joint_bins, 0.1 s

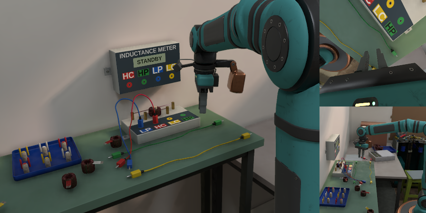R joints 32 1 103 3 75 98, 583 -308 105, 4 3 -100, 76 -65 2, 22. Camera -65 363 488, 74 -56 -37, -63 -78 -6

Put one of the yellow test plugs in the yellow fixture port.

124 125 137 99 121 128 52
